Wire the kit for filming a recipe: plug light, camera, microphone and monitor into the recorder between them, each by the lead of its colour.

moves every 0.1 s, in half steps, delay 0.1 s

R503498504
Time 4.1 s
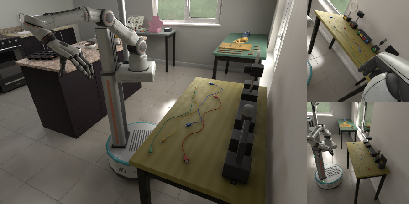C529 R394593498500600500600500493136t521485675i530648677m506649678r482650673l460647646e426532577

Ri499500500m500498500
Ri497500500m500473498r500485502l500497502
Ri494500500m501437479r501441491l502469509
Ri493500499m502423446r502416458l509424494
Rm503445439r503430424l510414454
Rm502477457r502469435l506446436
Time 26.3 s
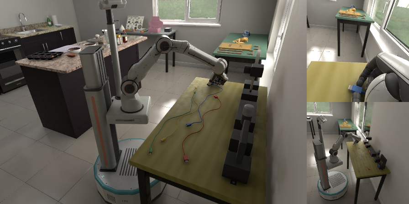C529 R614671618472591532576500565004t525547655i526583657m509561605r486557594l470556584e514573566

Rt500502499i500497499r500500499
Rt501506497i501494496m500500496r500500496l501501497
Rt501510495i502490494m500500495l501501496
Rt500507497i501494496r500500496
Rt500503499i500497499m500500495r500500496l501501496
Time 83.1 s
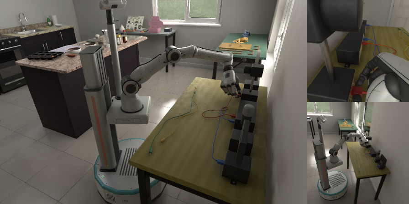C529 R643663550545584471442502418015t521541654i525591657m509563592r486560582l469558574e529593578

R448466484501512503500m500500509
R429466471501516503500m500501506r500500505l501500504
R416468458503522504500m500500504r500500503l501500502
R411472449505526504500r500500503l500500503
R412478443504528506500
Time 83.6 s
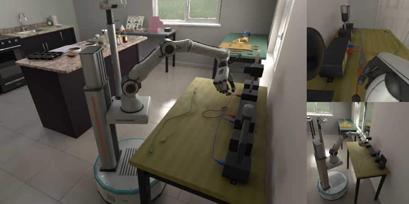C529 R625655543539586467431503427015t524541655i525593656m509562605r486558591l470556582e521581575

R413484440504530506500r500499502l500500502
R414490438504532506500l501500501
R413492435504534506500
R416492434506536507500
R418494435506536505500
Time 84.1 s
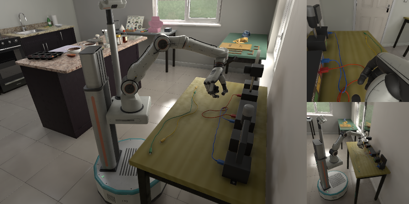C529 R601652527526588461414503449015t524541655i525593656m509561605r486557594l470556584e511571567

R418498435505538504500
R419498433503538504500
R419500433503538504500
R419500433501538503500
R421502432500540504500
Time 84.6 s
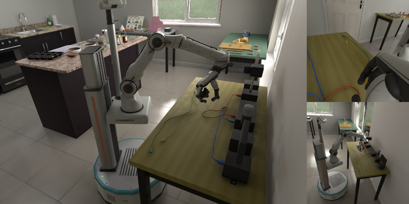C529 R579651510511591459402503481015t524541655i525593656m509561605r486557594l470556584e505566558

R423504433500540504500
R424506431499538502500
R421504432499538502500
R420506431499538502500
R422506430502536501500
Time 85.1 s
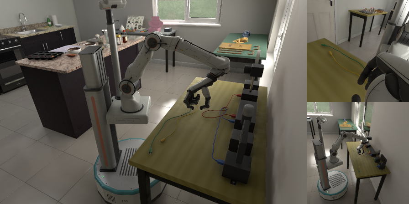C529 R557653491494591458401502517015t524541655i525593656m509561605r486557594l470556584e500564549

R421508428504534502500
R421508428504534500500
R422510430508534497500
R422512430511532496500
R421514428511528494500
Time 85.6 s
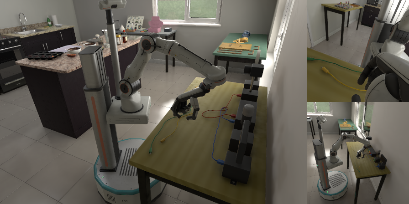C529 R534656472484593467412501548015t524541655i525593656m509561605r486557594l470556584e495564537

R421516428511526494500
R423518429510524493500
R436522439507518494500
R446522450504514495500
R462522464502510496500
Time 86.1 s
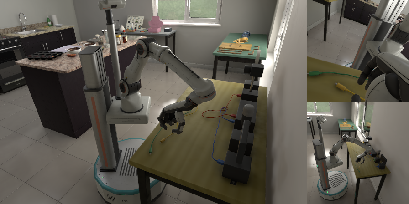C529 R515662454484597481425500566015t524541655i525593656m509561605r486557594l470556584e490567524

R475520477501506498500
R488512492
hold
hold
hold
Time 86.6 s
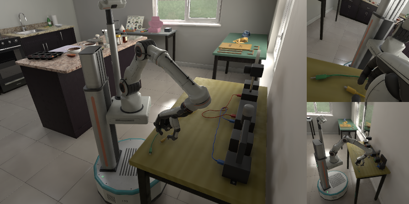C529 R510665450484597482428501569015t524541655i525593656m509561605r486557594l470556584e488568520

R500498500
hold
R494504499t500505500i500495500
R487514494500496500500
R484520492500494500500i500495500
R488522497500494500500t500502500i500495500
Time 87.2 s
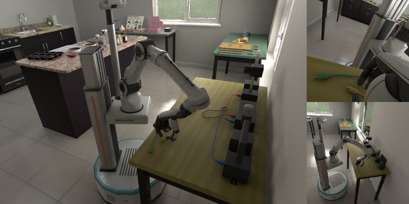C529 R508667449484597482426501568009t524545655i525589656m509561605r486557594l470556584e488569519

R496518500i500495500
R499510502t500502500i500495500
R499504502t500503500i500495500
Rt500504500i500495500
Rt500504500i501495500
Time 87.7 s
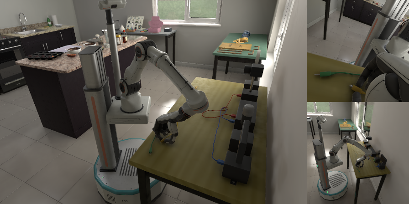C529 R508671448485597482425501566002t524549655i526582657m509561605r486557594l470556584e488569518

Rt500504500i501494500
Rt500499500i500499500
Rt501503498i501496497m500500499r500500499l500500499
Rt501507496i501493495m500500496r500500496l500500496
Rt502511495i502490494m500500495l501500496
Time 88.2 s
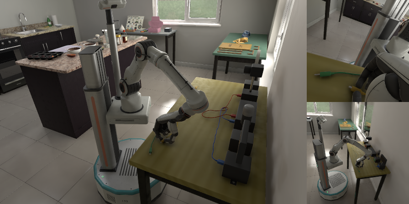C529 R508671448485597482425501566000t524550654i526579656m509561604r486557593l470556584e488569518

Rm500500495r500500496l501501496
Rt502511496i502490496m500500495r500500496l501501496
Rt501510496m500500496r500500496
Ri501490495m500500496r500501496l500501497
Rm500500496r500501496l500501497
